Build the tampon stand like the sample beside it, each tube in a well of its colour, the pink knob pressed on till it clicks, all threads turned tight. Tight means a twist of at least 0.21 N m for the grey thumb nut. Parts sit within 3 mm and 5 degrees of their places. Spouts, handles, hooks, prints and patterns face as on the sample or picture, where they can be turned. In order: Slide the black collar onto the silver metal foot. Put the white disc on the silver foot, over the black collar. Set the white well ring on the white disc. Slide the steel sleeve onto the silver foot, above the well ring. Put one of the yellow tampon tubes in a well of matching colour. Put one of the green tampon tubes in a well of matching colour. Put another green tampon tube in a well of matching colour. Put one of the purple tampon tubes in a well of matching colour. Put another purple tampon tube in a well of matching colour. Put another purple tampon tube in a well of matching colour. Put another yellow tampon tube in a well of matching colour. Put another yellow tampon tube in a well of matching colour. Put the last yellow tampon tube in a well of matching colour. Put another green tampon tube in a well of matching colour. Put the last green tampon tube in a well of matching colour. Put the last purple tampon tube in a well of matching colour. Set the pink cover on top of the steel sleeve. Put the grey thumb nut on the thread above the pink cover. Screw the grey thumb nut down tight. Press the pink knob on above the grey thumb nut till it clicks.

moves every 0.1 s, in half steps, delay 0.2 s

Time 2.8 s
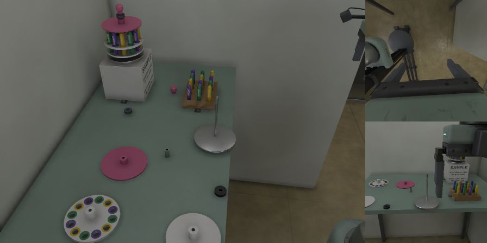C539 R630620457500600500517500599110e617556367

hold
B505500500
B518500500
B533500500
B539500500
B534499499
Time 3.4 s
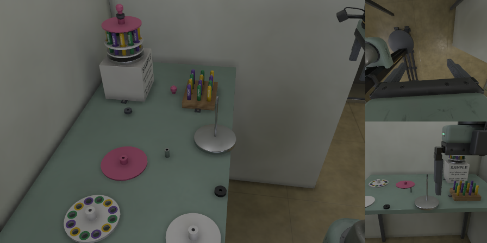C539 R625620458500600500517500599110e614556368

B520499499
hold
hold
hold
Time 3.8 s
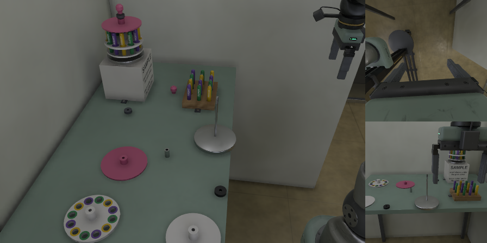C539 R613621460500600500517500599110e601556371

hold
hold
hold
R499500498500500500460
R489496493500498503460
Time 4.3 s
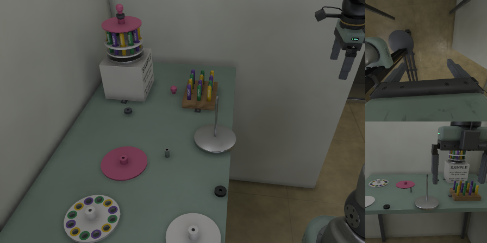C539 R614620460500600500517500599110e601556370

R475496487499494506460
R449510471497488510477
R428526457495484514500
R418538450495480517500
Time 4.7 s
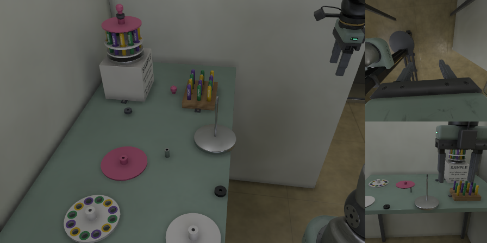C539 R611620458498600500515501599068e601556369

R416544451496480518500
R416546451496480518500
R416548451495480519500
R416548451495480519500
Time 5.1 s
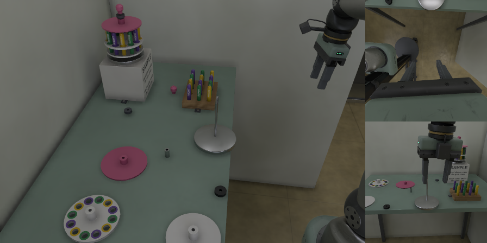C539 R594628448487599496501505600054e601555362

R418548450496480518500
R419548449496480518500
R418550450496480518500
R419550452495480516500
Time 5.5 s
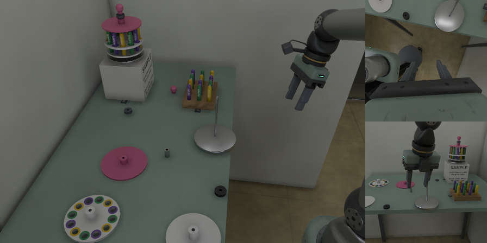C539 R576638437475596489485507599054e601555358

R421548450494482518500
R421550450495482519500
R419550452496480518500
R419550452496480518500
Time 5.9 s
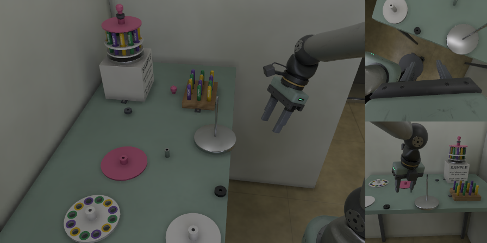C539 R558649426464592481469507595054e600555359

R421550450496480518500
R422550449496480518500
R422550452496482518500
R430550456495482516500
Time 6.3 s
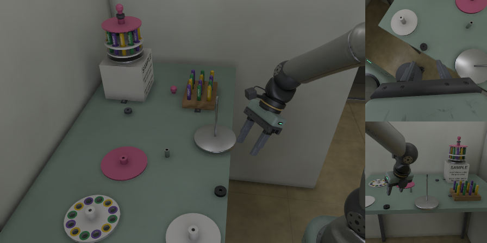C539 R540661415456585472454505589054e595556366

R440544463497484515500
R460534475499490511500
R476524486498494507500
R491514495
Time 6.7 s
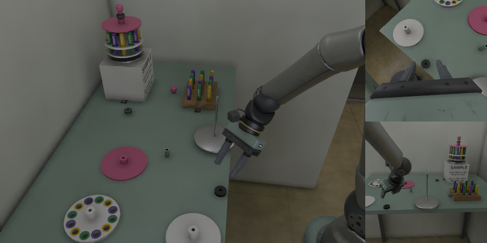C539 R524671405450579463442501581054e587558376

R497508500
hold
hold
hold
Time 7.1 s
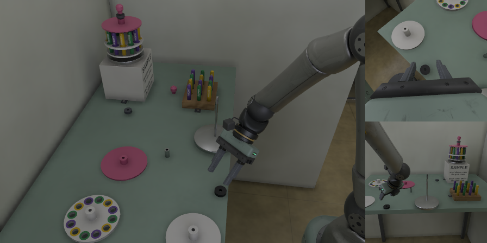C539 R521675403449577461440500580054e584560380

R502514499
R505530496
R505546493501498502500e488514537
R505556493
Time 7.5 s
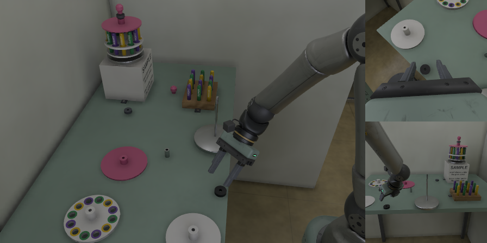C539 R522678403449577461440500580054e584560381

R503548498500500500500
R502530499
R502514499
R500506500
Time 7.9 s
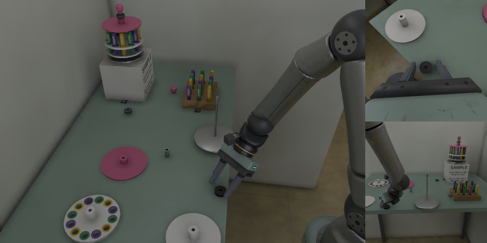C539 R522688402449577461439500579054e580564389

hold
hold
R500500500500500500474
hold
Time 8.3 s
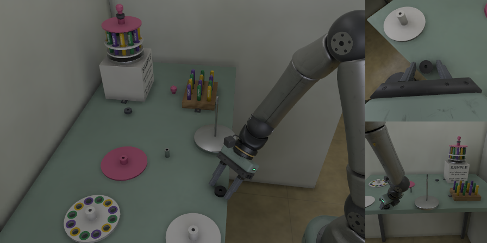C539 R522689402449577461439500579054e579565391

hold
hold
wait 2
R500482503500504500490
R499458506500510500500
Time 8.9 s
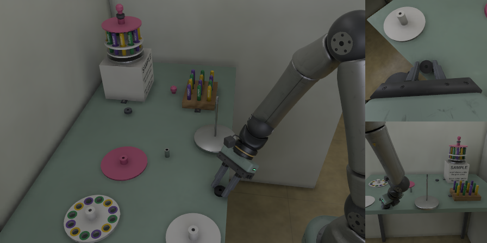C539 R522689402449577461439500579035e579565391

R498430520500520500500
R498412540500530500500
R498408560500534500500
R497414574500534500500
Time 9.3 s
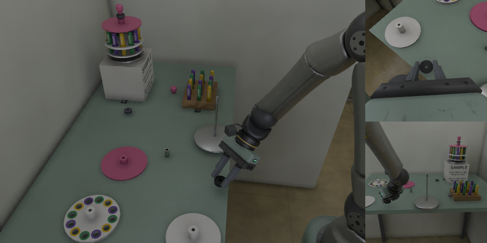C539 R522678406445577468449500586035e584561383

R497424584500534500500
R498428588498534501500
R499430592500534500500
R498434595500534500500
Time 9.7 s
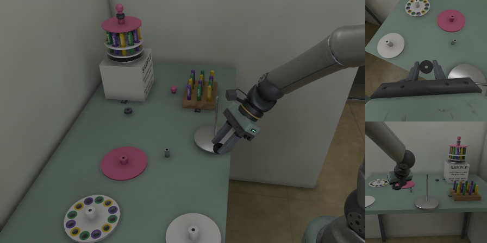C539 R522659422438577483473500596035e591557372

R498436595501536502500
R500440597501536502500
R500444597500534500500
R498450595500532500500
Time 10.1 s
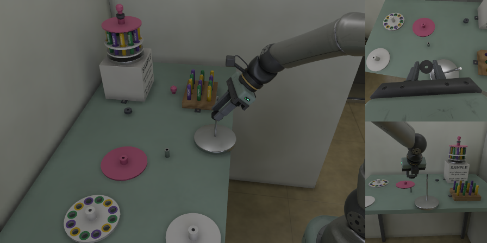C539 R521645443436577500499500600035e592557371

R500470581500528500500
R501492560503520500500
R500512533503512500500
R501522512500506500500
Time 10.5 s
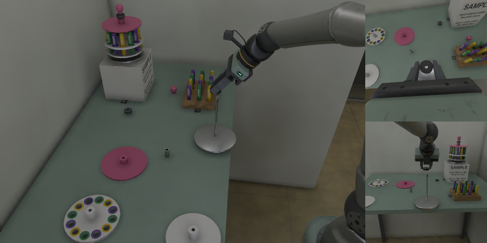C539 R522636462437577514521500598035e590558376

R501520502
R500512500
R499506498
hold
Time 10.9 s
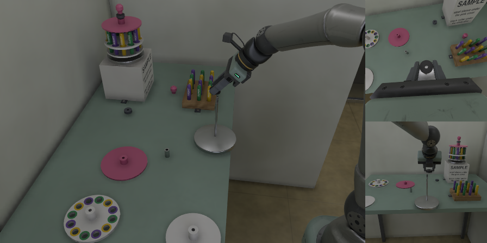C539 R522640465438577516525500597035e589559378

R500502500
hold
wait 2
R505492491
R512486483
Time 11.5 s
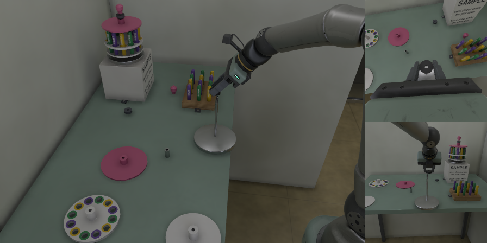C539 R522641465438577516525500597035e589559379

R510494484
R507508492
R502510499
hold
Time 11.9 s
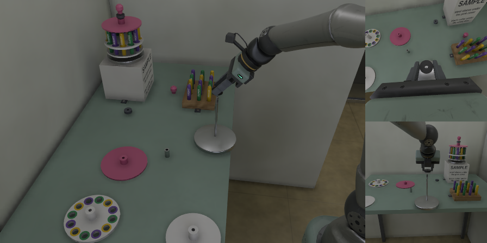C539 R523639462438577516525500597035e591558376

R500502500
hold
hold
R500502500
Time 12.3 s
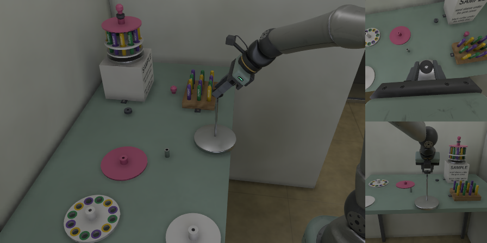C539 R524640462438577516525500597035e590558376

R500504500
R500508500
R500510500
R500510500
R502512499
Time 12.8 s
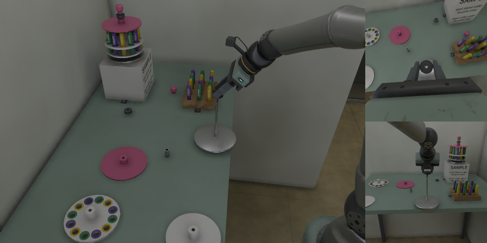C539 R524642462438577516525500597035e590558376

R500512500500500497500
R498512501499500493500
R498512501498500491500
R497512500498500491500
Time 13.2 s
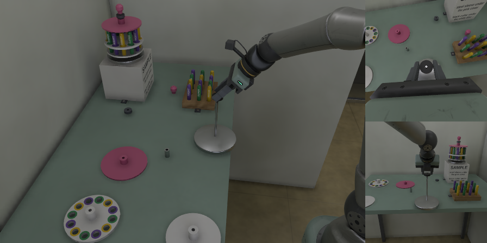C539 R524644462439578516525499597035e590558377

R497510500498500494500
R500510500
R500512500
R500512500
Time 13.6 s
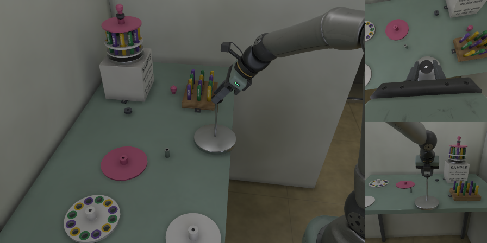C539 R523646462443581515525499597035e588559378

R500512500
R500512500
R500512500
R500512500
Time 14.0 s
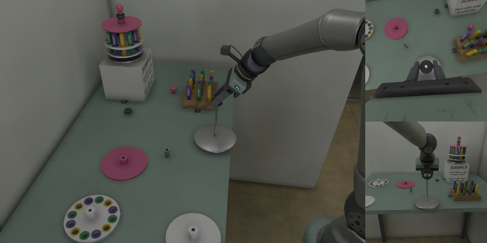C539 R523649462443581515525499597035e588559379

hold
hold
hold
R500514500502500506500
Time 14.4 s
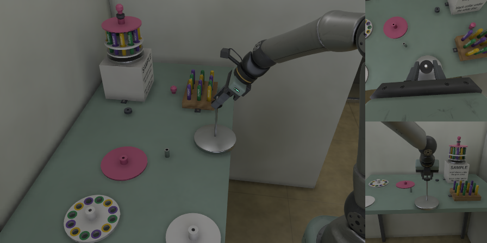C539 R523651462443581515525500597035e587559380

R502532499504500512500
R503556500503500510500
R503572500
R500582500
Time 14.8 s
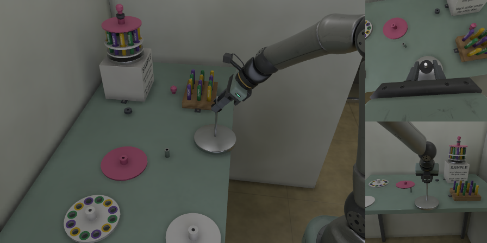C539 R524656462439578516525499597035e588560382

R500582500
R500578500
R500570500e497524548
R502550499
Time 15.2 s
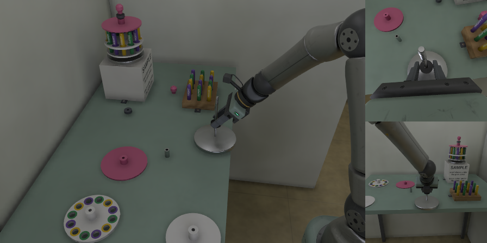C539 R524674462438577516525499597035e585564392

R502532499
R500518500
R500510500
R500502500
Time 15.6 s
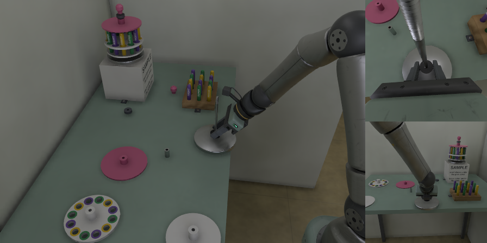C539 R524684462438577517525499597035e584568400

hold
hold
R500500500500500500513
hold
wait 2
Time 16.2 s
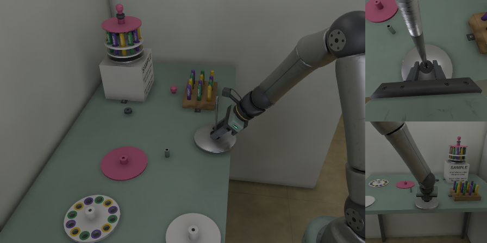C539 R524684462438577517525499597037e584569401

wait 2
R510486497500498500500
R524470489500494500500
R538450470500486500500
R545440450500478500503
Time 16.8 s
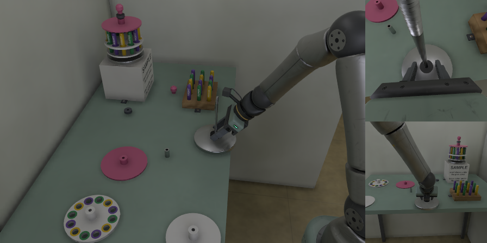C539 R524683462438577516524499597048e585568400

R535444424500472500500
R519458404497472500500
R500474393497472500500
R488484390500470500500
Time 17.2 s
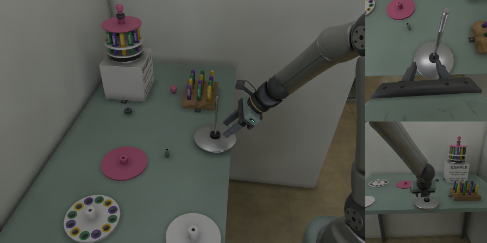C539 R533671451436577507510499600051e590561387

R478492390500470500500
R469496389498470501500
R465500393498470501500
R462502396500472500500
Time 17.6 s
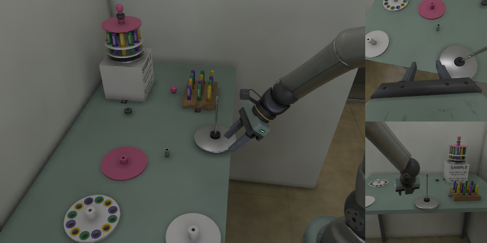C539 R531667428436577493488499599051e593557373

R458504398500472500500
R456506398500470500500
R454508399497470500500
R451508401497472500500
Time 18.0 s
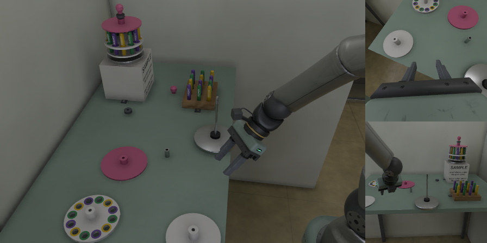C539 R522667404439577480467499594051e593556366

R449508405500472500500
R449510408501472502500
R449512415498474501500
R452512429498476501500
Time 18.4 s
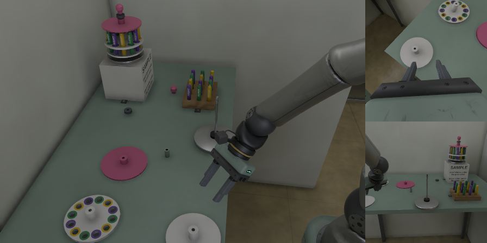C539 R512669382446577466447500585051e590556365

R465512449500482500500
R479512470500490500500
R491510489
R497506500
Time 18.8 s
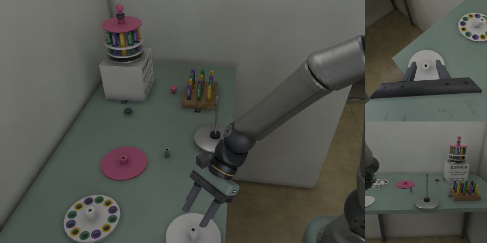C539 R502672367452577457433500574051e583558368

R501504502
hold
hold
hold
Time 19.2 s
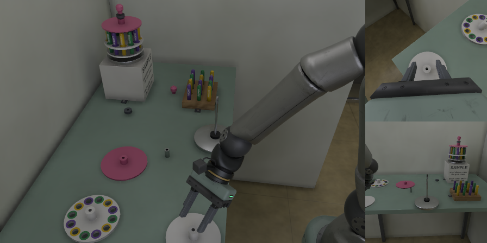C539 R501674365453577456432500573051e581558370

R500514500
R500530500
R501546502e470516543
R501554502
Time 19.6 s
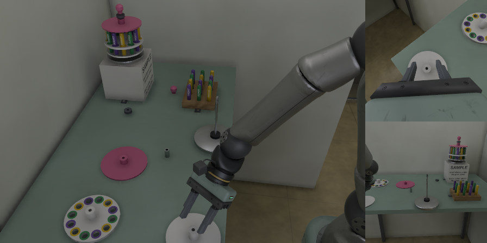C539 R501676365453577456432500573051e581559371

R501546502
R502530499
R500516500
hold
